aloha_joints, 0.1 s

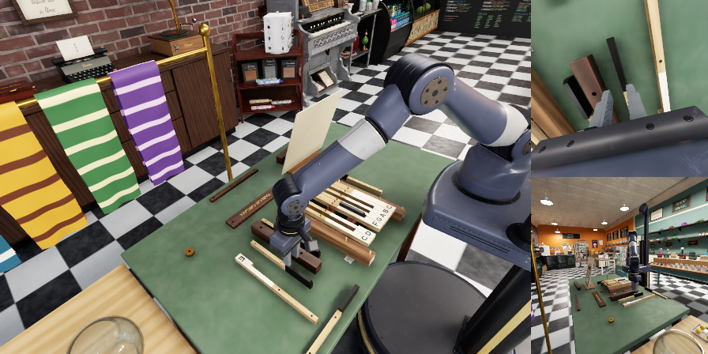R joints -57 67 58 0 56 -122, 380 489 62, 0 0 -100, 1 100 0, 24. Torso joints 575. Base. Camera 85 858 712, 56 -56 -61, -74 -67 -6
[-0.991, 1.165, 1.008, -0.002, 0.969, -2.137, 0.22, 0.575, 0.000, 0.000, 0.000]

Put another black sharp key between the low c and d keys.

[-0.999, 1.178, 0.988, 0.003, 0.972, -2.128, 0.22, 0.575, 0.000, 0.000, 0.000]
